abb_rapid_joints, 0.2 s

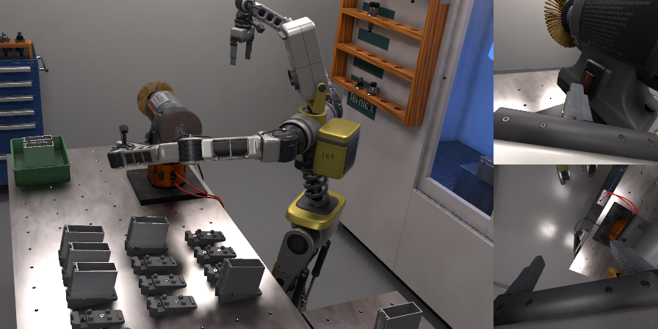R joints 145 16 -104 63 -43 115 -129, 392 -98 494, 0 0 -100, 0 100 0, 110. L joints 88 42 -116 43 19 79 -109, 600 232 200, 21 -97 -9, -98 -21 1, 0. Torso joints 477. Base. Camera -547 1750 1010, 39 -82 -42, -88 -46 8
T_ROB_R: MoveAbsJ [144.9,16.4,-104.0,63.2,-42.8,115.3,-128.7], vmax, fine, tool0;
T_ROB_R: g_MoveTo 110.0;
T_ROB_L: MoveAbsJ [87.6,41.7,-116.4,43.0,18.6,78.6,-109.1], vmax, fine, tool0;
T_ROB_L: g_MoveTo 0.0;
Set_torso [476.6];
Set_base [0.0,0.0,0.0];

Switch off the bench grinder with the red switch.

T_ROB_R: MoveAbsJ [145.0,16.7,-104.0,63.5,-42.8,115.3,-128.7], vmax, fine, tool0;
T_ROB_L: MoveAbsJ [88.4,42.9,-116.3,46.5,18.3,76.6,-109.5], vmax, fine, tool0;
